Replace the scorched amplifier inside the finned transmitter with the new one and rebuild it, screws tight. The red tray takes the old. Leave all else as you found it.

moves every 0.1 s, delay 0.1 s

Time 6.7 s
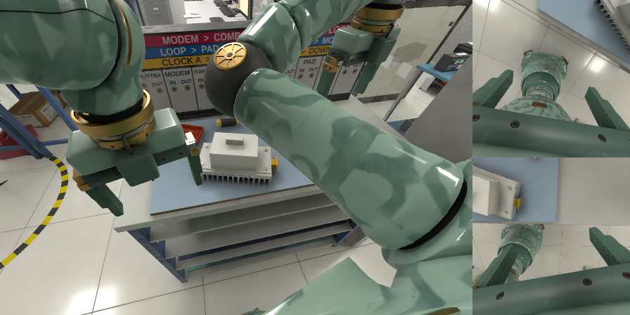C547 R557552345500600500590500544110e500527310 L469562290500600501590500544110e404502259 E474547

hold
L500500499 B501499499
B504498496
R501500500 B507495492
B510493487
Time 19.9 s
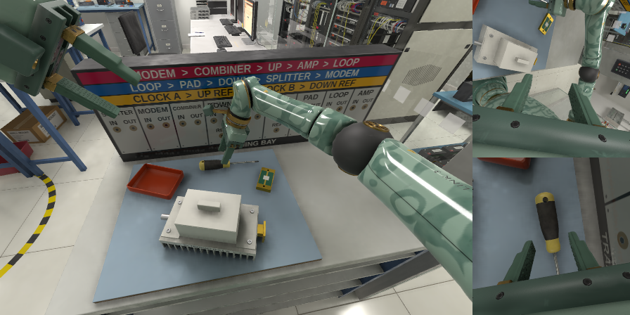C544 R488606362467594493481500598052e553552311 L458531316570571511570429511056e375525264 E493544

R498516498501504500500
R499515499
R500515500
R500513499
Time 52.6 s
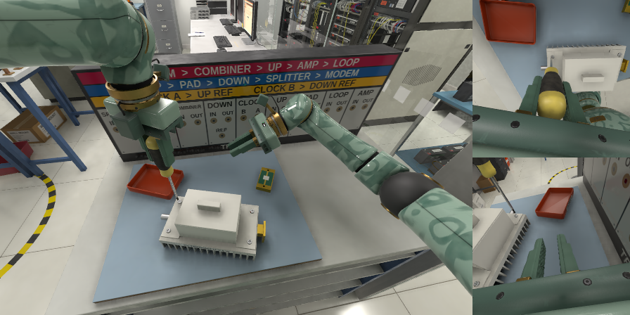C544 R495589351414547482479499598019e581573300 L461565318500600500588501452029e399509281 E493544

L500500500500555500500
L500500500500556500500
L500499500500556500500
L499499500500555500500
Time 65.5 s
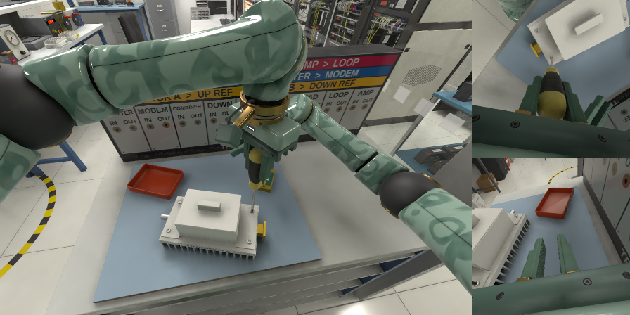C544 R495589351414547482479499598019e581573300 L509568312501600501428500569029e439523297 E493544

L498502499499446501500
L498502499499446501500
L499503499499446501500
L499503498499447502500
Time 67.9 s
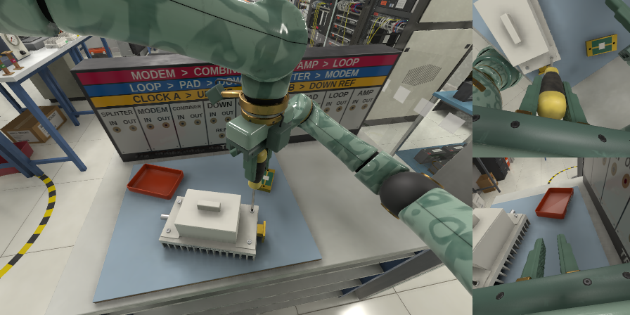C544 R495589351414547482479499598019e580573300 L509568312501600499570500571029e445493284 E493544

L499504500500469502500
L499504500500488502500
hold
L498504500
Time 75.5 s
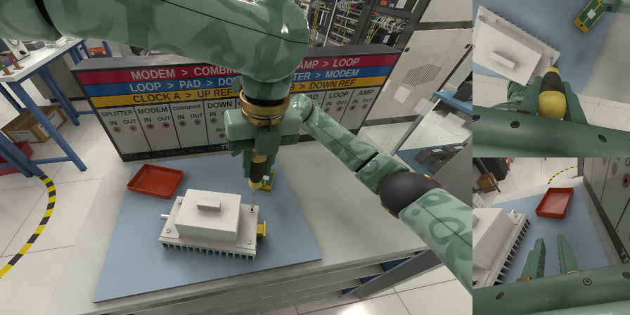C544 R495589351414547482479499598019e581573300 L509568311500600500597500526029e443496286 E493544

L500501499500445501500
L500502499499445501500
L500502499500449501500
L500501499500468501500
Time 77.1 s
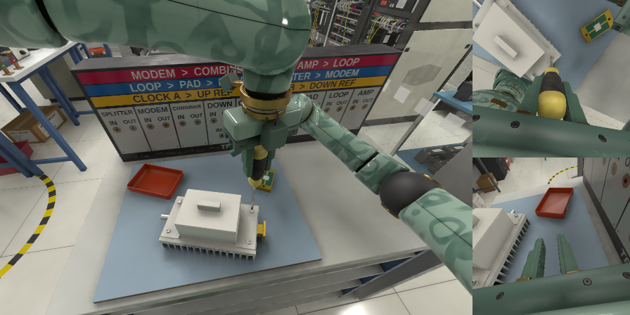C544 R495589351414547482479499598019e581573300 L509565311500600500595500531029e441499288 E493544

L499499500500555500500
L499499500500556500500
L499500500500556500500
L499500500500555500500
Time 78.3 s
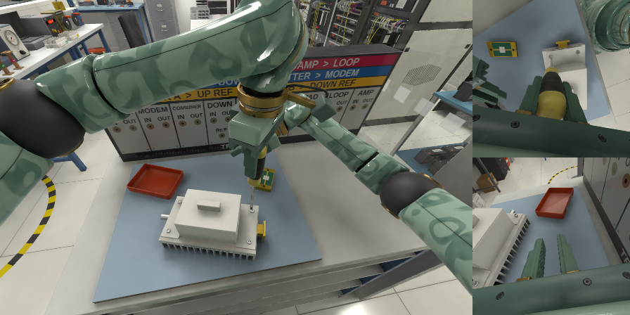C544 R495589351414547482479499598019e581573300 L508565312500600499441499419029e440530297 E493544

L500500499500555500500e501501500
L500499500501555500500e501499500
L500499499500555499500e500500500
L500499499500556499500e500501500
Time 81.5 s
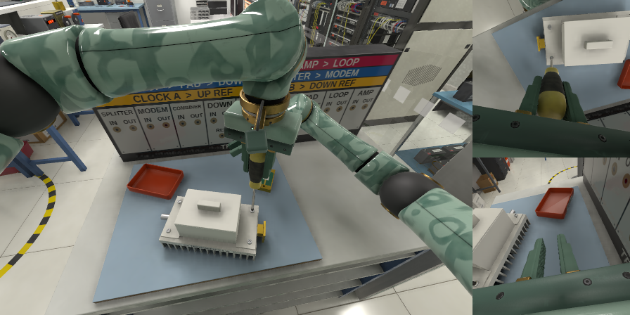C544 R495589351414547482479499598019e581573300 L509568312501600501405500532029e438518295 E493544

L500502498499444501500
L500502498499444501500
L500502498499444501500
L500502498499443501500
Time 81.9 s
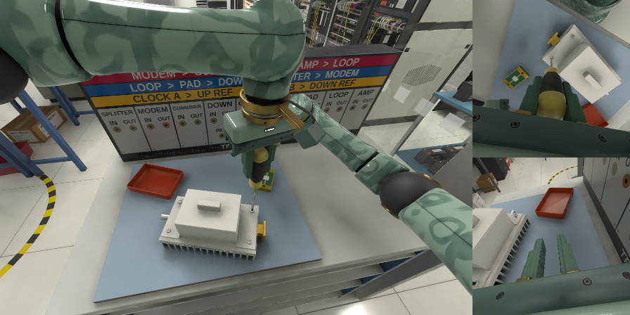C544 R495589351414547482479499598019e581573300 L509567312500600501407500462029e439508292 E493544

L500502498499444500500
L500502498499444500500
L500502499499444500500e508484491
L500502499499443501500e505493496
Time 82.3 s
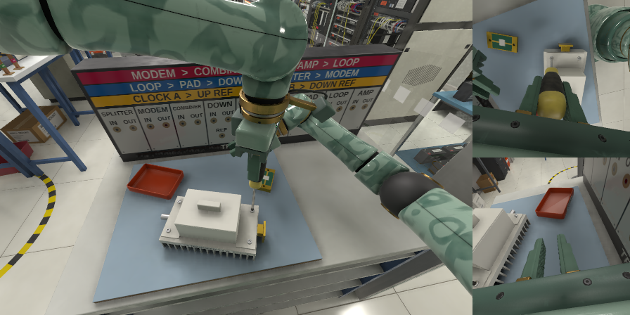C544 R495589351414547482479499598019e581573300 L509567312500600501465501406029e442498288 E493544

L500502498500444501500e501500500
L500502498500444500500e500500500
L500502499500444500500e501499499
L500502499500445500500e501500500
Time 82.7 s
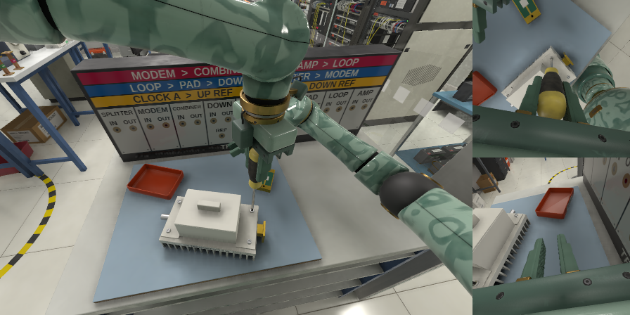C544 R495590351414547482479499598019e580573300 L509568312500600500555500417029e443496286 E493544

L500502499500444500500e501501501
L500502499500444500500e500501501
L500502500500444500500e502501501
L500502500500444501500e501502501
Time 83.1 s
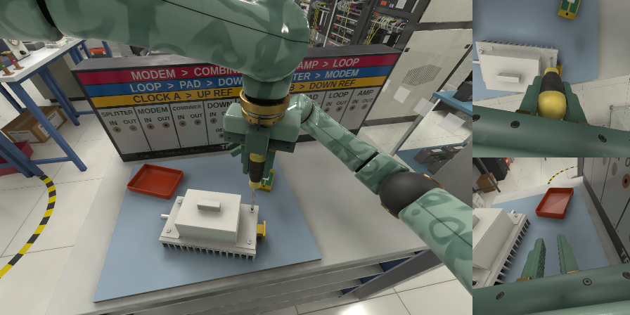C544 R495589351414547482479499598019e581573300 L509568312500600500599500483029e443496286 E493544

L500502500500444501500e500502501
L500502500500444501500e503496497
L500502499500445501500
L500502499501445501500
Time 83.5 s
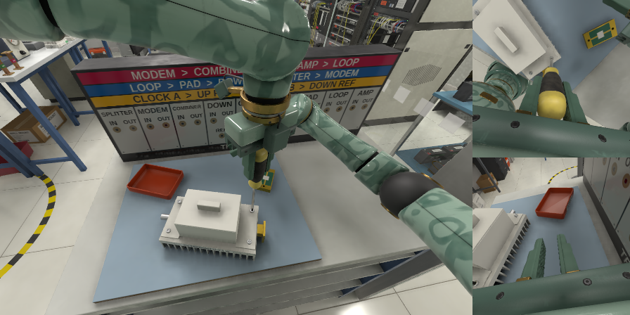C544 R495589351414547482479499598019e581573300 L509567312500600499578500562029e444495285 E493544

L500502499501448501500
L499502500500467501500
L499502500500487501500
hold
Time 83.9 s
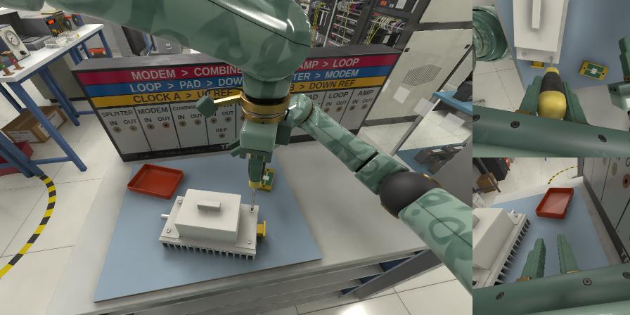C544 R495589351414547482479499598019e580573301 L509567312500600500522500598029e448489280 E493544

hold
L499497499500505501500
L499493500500513501500
L499493500500530500500
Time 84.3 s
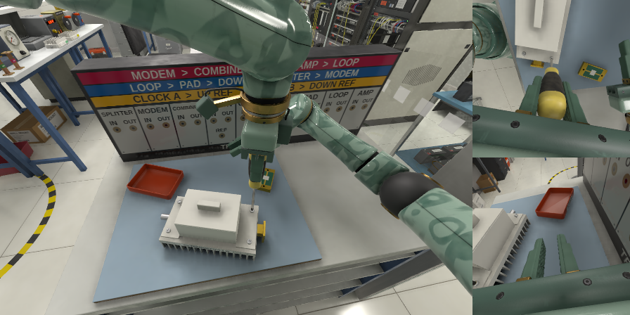C544 R495589351414547482479499598019e580573300 L509567312500600500522500597029e448488280 E493544

L500497499500546499500
L500500499499554500500
L499500499499556500500
L499499499500555499500
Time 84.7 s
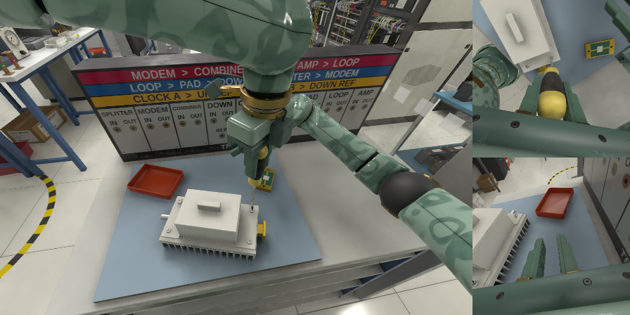C544 R495589351414547482479499598019e581573300 L509566312500600500567500575029e444495285 E493544

L499499499500555499500
L499500500500555500500
L500500500500555500500
L500500499500555500500
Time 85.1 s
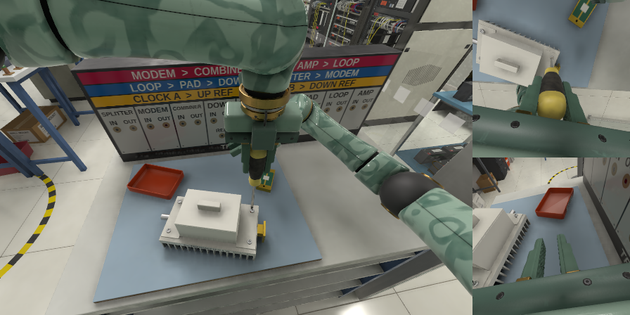C544 R495589351414547482479499598019e581573300 L508566312500600500599500490029e440505291 E493544

L499499499500556500500
L499499500500556499500
L500500500499556499500
L500500500500555500500
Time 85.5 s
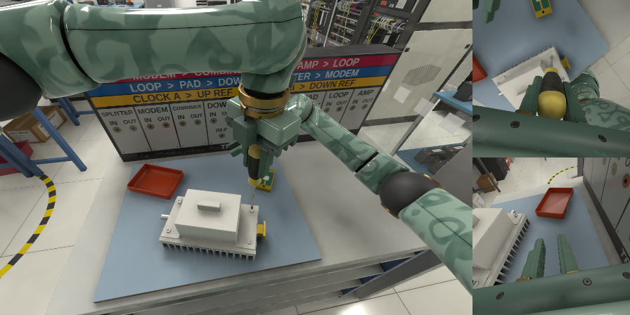C544 R495589351414547482479499598019e581573300 L508565312500600500559500419029e438515295 E493544

L500499500500556500500
L500499499500556500500e505526505
L500500499500555500500
L500500500500556500500
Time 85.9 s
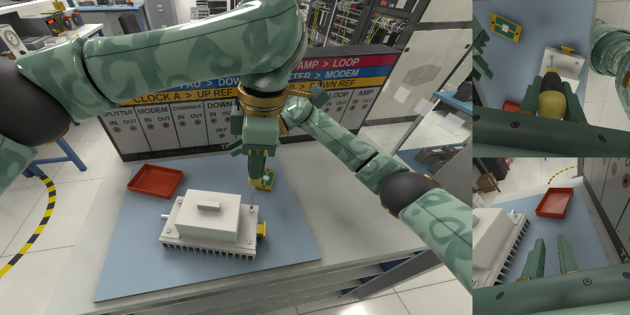C544 R495589351414547482479499598019e581573300 L508565312500600499480499402029e439525297 E493544

L500499500500555499500
L500500499500555499500e503510501
L500500499500555500500e501502500
L500499499500555500500e501499500
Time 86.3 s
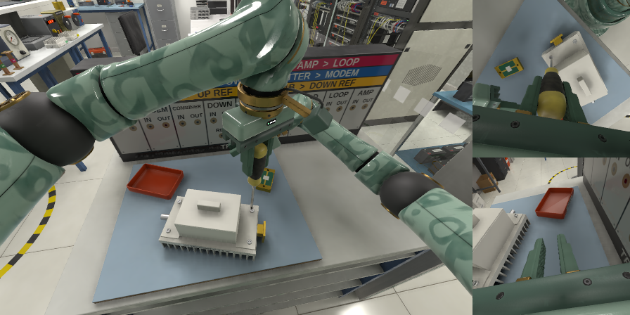C544 R495589351414547482479499598019e581573300 L508565312500600499419500441029e441533298 E493544

L500499499500556499500e499498500
L500499499500556499500e499498500
L499499500500555499500e499500500
L499500499500555499500e499501500
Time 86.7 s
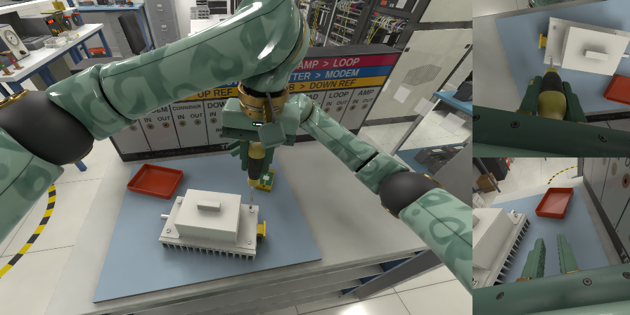C544 R495589351414547482479499598019e581573300 L508565312500600500405500530029e441532298 E493544

L500500499500555500500e500501500
L500499499500556500500e501500500
L500499499500556500500e500500500
L499499499500556499500e499501500
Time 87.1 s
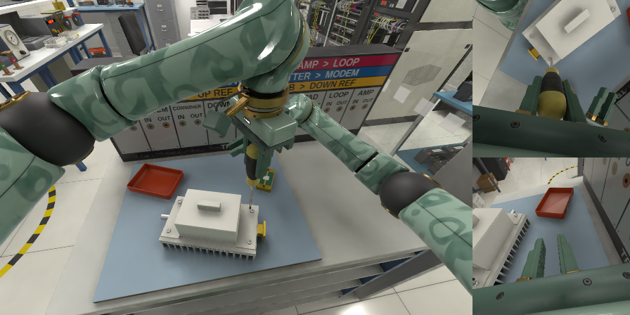C544 R495589351414547482479499598019e581573300 L508566312500600500459500591029e441533298 E493544

L499499499500552499500
L499499500500532500500
L500500499500512500500
hold
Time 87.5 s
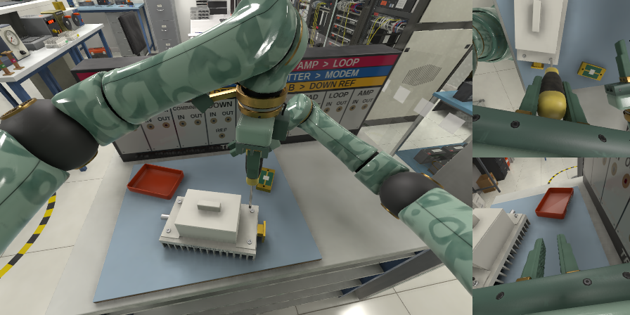C544 R495590351414547482479499598019e581573300 L507566312500600500526500596029e441535298 E493544

hold
L503500499
L505501498
L504503498
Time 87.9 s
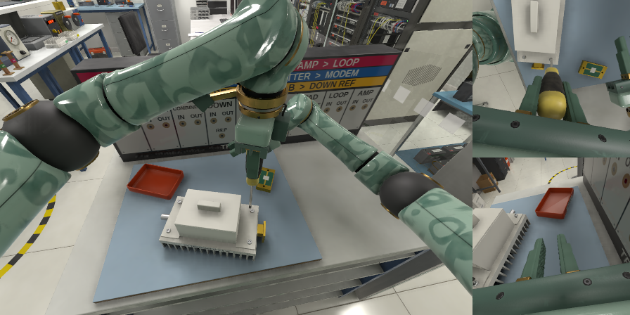C544 R495590351414547482479499598019e581573300 L508566312500600500528500596029e441536298 E493544

L501504499
L500504499500498500500
L500503499500496500500
L500502499500491500500
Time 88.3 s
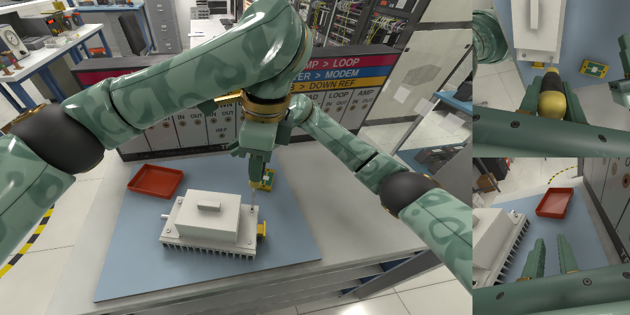C544 R495590351414547482479499598019e581573300 L509567312500600500527500596029e442537298 E493544

L500501500500483500500
L500502500500468501500
L500502500500453501500
L500502499500445501500
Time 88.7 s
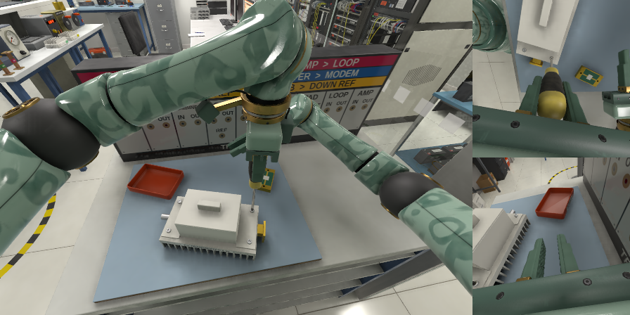C544 R495590351414547482479499598019e581573300 L509568312500600500500500600029e441534298 E493544

L499502499500445501500
L499502499499444501500
L499502499499445501500
L500502499499444501500
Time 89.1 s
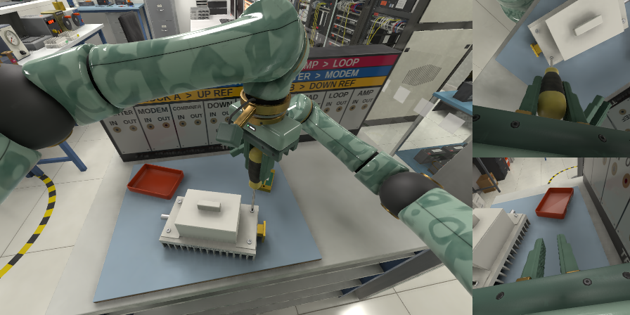C544 R495590351414547482479499598019e581573300 L509568312500600501427500568029e439523297 E493544

L500502499499444501500
L499502499499444501500
L499502498499444501500
L500502498499445501500
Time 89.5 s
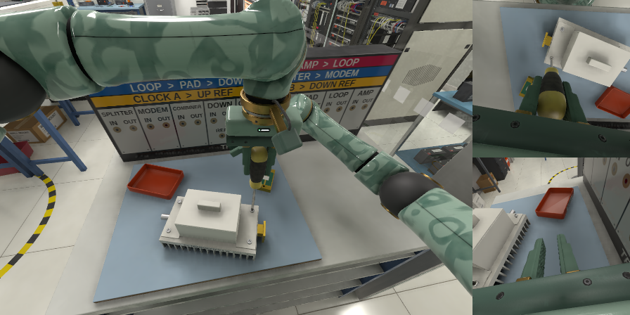C544 R495590351414547482479499598019e581573300 L509567312500600501400500492029e439513294 E493544

L500502498499445501500
L500502498499444501500
L500502498499444500500
L500502498499444500500
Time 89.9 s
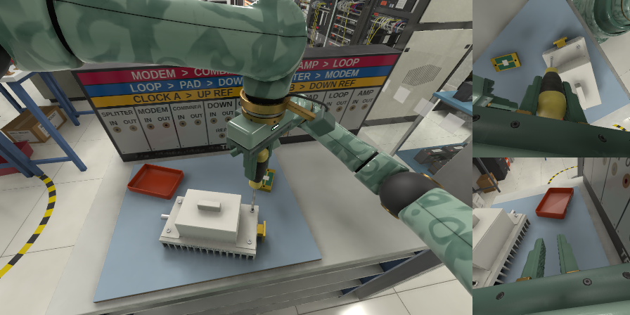C544 R495590351414547482479499598019e581573300 L509567312500600501438500421029e441503290 E493544

L500502498499444501500e508485491
L500502498499444501500e505492495
L500502498499444501500e501499499
L500502498500444500500e500500500
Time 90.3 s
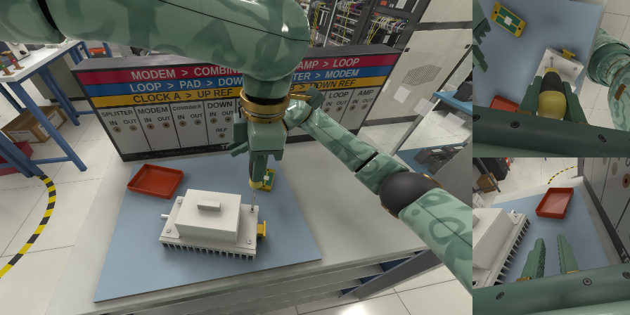C544 R495589351414547482479499598019e581573300 L509567312500600501506501400029e443496286 E493544

L500502498500444500500e500500500
L500502499499444500500e501500500
L500502499499445500500e501500500
L500502499500445500500e500501501
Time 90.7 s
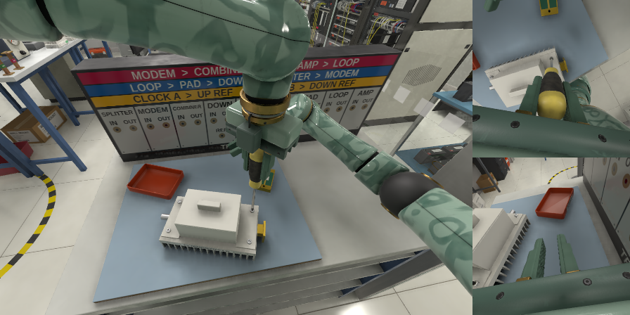C544 R495589351414547482479499598019e581573300 L509567312500600500584500446029e443496286 E493544

L500502499500444500500e501501501
L500502499500444500500e500502501
L500502499500444501500e500502501
L500502499500444501500e503497498
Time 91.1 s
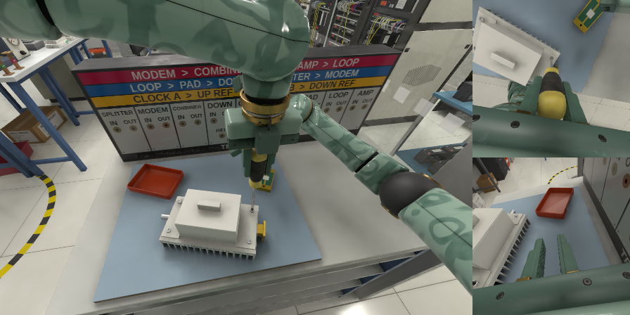C544 R495589351414547482479499598019e581573300 L509567312500600500597500525029e443495286 E493544

L500502499500444500500
L500502499500445501500
L500502500500448501500
L500502500500467501500
